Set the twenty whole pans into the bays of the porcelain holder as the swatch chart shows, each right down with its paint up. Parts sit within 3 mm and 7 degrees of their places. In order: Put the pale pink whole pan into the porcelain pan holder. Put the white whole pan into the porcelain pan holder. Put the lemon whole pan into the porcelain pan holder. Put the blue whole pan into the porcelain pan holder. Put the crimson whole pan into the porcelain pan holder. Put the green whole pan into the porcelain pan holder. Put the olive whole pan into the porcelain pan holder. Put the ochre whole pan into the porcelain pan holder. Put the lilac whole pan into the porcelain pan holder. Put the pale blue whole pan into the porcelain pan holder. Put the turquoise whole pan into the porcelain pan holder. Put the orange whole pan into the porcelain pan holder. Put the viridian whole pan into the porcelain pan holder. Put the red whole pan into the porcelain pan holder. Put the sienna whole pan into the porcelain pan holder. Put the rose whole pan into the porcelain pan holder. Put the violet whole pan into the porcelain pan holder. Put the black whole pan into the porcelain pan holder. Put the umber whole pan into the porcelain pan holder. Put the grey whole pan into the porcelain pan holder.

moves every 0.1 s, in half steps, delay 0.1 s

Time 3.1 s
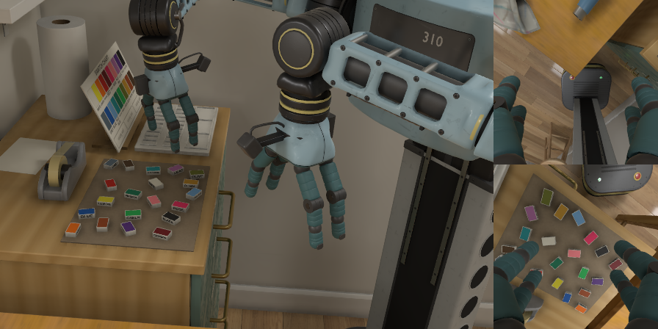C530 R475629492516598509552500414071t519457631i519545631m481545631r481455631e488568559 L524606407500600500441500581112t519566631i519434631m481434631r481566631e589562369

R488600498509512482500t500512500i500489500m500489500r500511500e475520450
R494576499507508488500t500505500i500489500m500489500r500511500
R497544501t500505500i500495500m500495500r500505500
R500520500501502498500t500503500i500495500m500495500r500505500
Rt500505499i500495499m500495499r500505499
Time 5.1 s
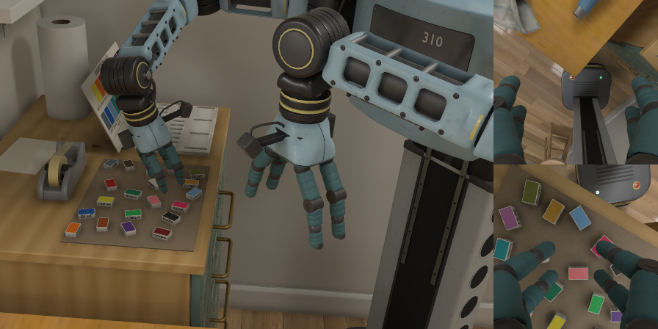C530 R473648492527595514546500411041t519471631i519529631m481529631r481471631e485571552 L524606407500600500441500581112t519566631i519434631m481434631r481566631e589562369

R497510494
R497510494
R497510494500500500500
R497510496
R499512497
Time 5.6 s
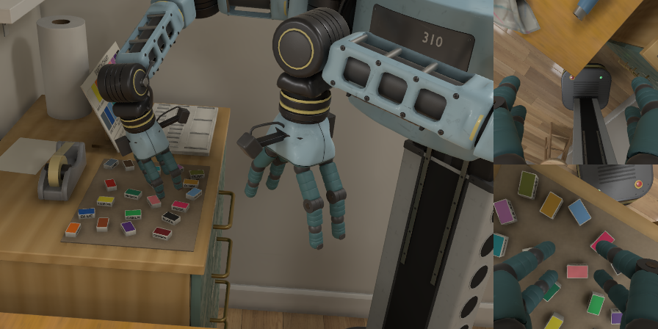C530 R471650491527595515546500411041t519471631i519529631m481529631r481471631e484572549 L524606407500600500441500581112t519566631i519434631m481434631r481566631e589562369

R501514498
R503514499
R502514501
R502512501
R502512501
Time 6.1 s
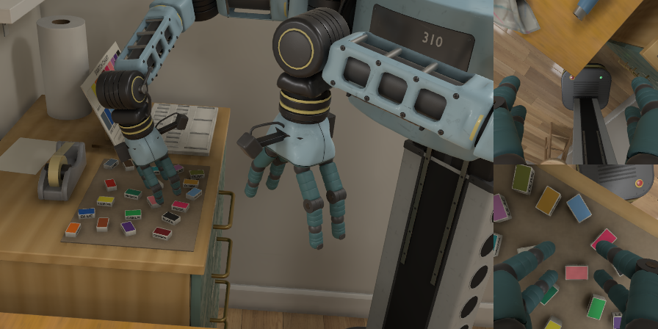C530 R471653490527595515546500411041t519471631i519529631m481529631r481471631e484573548 L524606407500600500441500581112t519566631i519434631m481434631r481566631e589562369

hold
R502506501
R502504501
R503506499
R503506499
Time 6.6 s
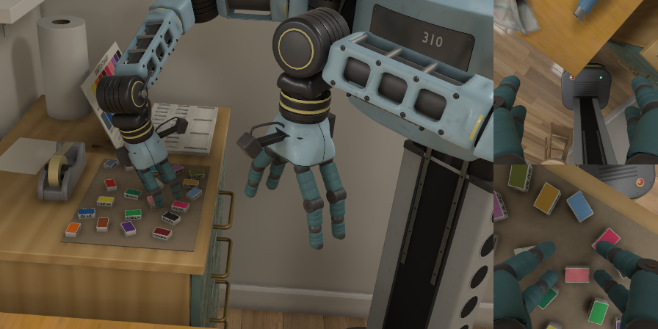C530 R471655490527595515546500411041t519471631i519529631m481529631r481471631e483573548 L524606407500600500441500581112t519566631i519434631m481434631r481566631e589562369

hold
R502504501
R502504501
R502504501
R503504499
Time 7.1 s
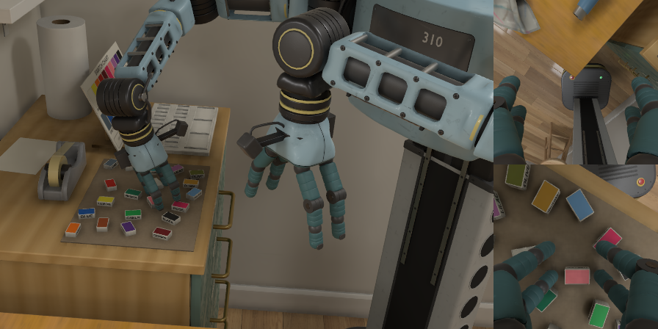C530 R471657490527595515546500411041t519471631i519529631m481529631r481471631e483574548 L524606407500600500441500581112t519566631i519434631m481434631r481566631e589562369

R503504499
R503506499
R502498501
R502498501r500501499
hold
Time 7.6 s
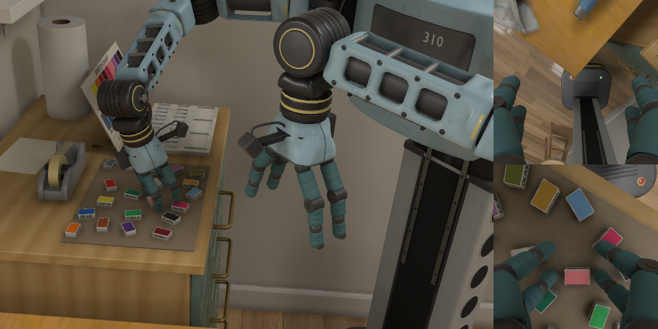C530 R471657490527595515546500411041t519471631i519529631m481528631r481471631e483574548 L524606407500600500441500581112t519566631i519434631m481434631r481566631e589562369

Rm500500499
hold
hold
Rt500510500i500494499m500494500r500509500
Rm500490500
Rt500505500m500496500r500504500
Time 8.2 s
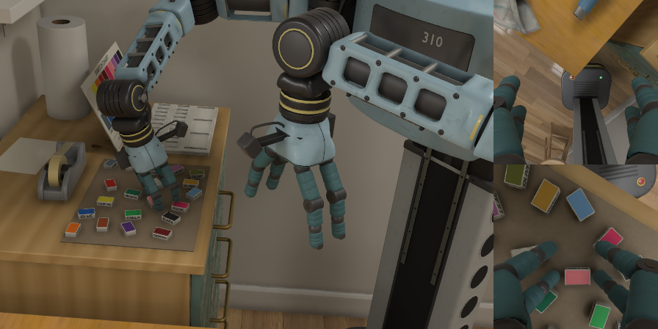C530 R471657490527595515546500411031t519478631i519525631m481524631r481477631e483574548 L524606407500600500441500581112t519566631i519434631m481434631r481566631e589562369

Rt500503500i500495500m500496500r500504500
Rm500501500r500499500
Ri500496500
Rt500502499m500496499r500503499
Rt500506498i500492497m500489497r500511497
Rt500509497i500487495m500483495r500516495
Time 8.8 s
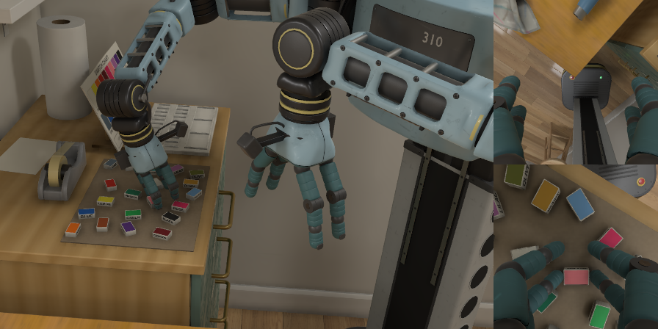C530 R471657490527595515546500411021t519482630i519520631m481522631r481478631e483574548 L524606407500600500441500581112t519566631i519434631m481434631r481566631e589562369

Rt500509497i500487495m500483495r500517495
Rt500504498i500493497m500485495r500515495
Rt500492503i500509504m500498501r500502501
Rm500497501
hold
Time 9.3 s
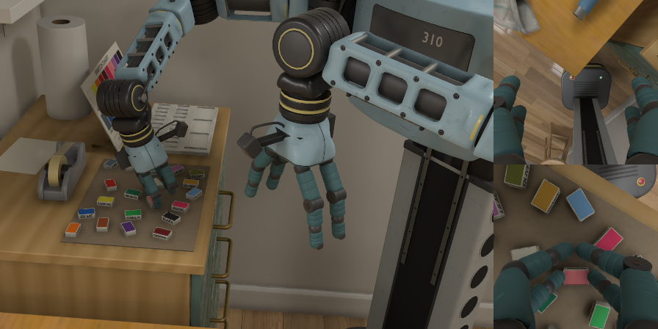C530 R471657490527595515546500411009t519486629i519512628m481522631r481479631e483574548 L524606407500600500441500581112t519566631i519434631m481434631r481566631e589562369

Rm500495500r500504500
Rm500495499
Rm500495499r500505499
R503486504500498500500m500494498
R502468510500494500500t500498500i500502500m500496498r500504498
R499456536500486500500
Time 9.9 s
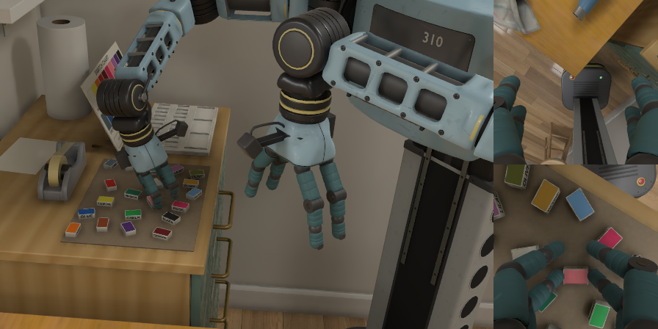C530 R471656491527595515547500412021t519481631i519519631m481521632r481479632e484573548 L524606407500600500441500581112t519566631i519434631m481434631r481566631e589562369

R495454568500478500500m500496498
R492458600500470500500
R489460619500464500500
R488464629500462500500m500495499r500505499
R487468631501462498500
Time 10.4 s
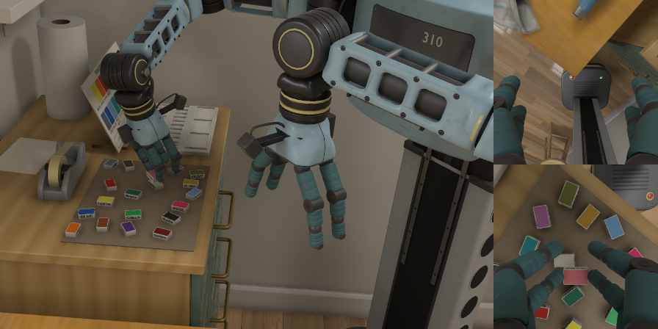C530 R469647507524595519562500422025t519479631i519520631m481521631r481478631e491571564 L524606407500600500441500581112t519566631i519434631m481434631r481566631e589562369

R487470634503462499500
R487472634503462499500r500505498
R486474636502462501500
R486474636502462501500m500495498r500506498
R484476636502460501500
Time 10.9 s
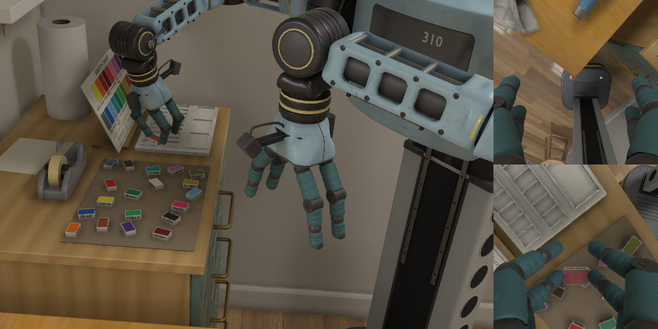C530 R465641534518595524581499441025t519479631i519520631m481521631r481479631e506571580 L524606407500600500441500581112t519566631i519434631m481434631r481566631e589562369

R486478637502458501500m500494498e575514547
R485482635502456501500e572512543
R487488631502454501500e569510537
R485496630504452502500e564508529
R485504630504454502500r500506499
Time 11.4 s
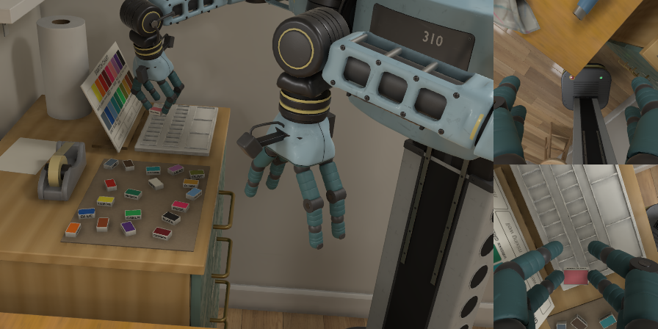C530 R461638562510595528594499467025t519479631i519520631m481521631r481479631e521573589 L524606407500600500441500581112t519566631i519434631m481434631r481566631e589562369

R485518621504458502500
R488534607502464501500
R491544577502472501500
R494546549502482501500
R498534524502490501500m500493499r500507498
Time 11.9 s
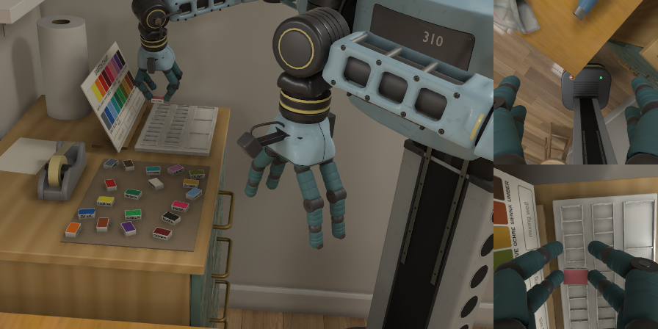C530 R458643583503595530600499493025t519479631i519520631m481521631r481479631e527573591 L524606407500600500441500581112t519566631i519434631m481434631r481566631e589562369

hold
hold
hold
hold
R503504499
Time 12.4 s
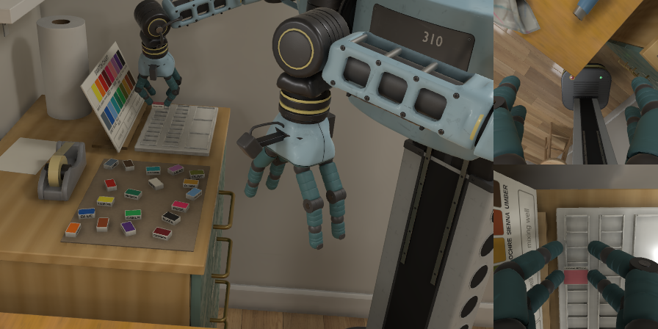C530 R458647585502595531600500496025t519479631i519520631m481521631r481479631e527573591 L524606407500600500441500581112t519566631i519434631m481434631r481566631e589562369

R504510497501498503500
R505514496m500493498
R505516496
R505516496
R504512497r500508498e496508498
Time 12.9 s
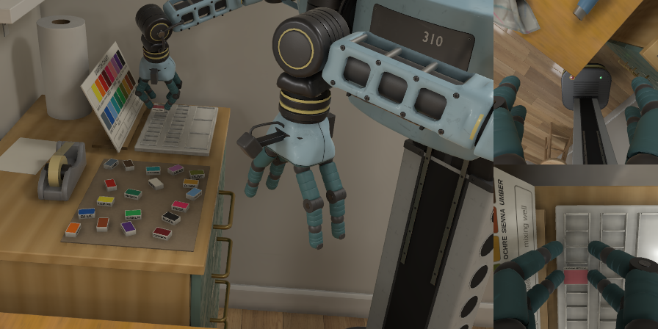C530 R458650585500595531600501497025t519479631i519520631m481521631r481479631e527573591 L524606407500600500441500581112t519566631i519434631m481434631r481566631e589562369

R503506499
hold
hold
hold
R503502499500502500500m500492497
R503506499498502499500
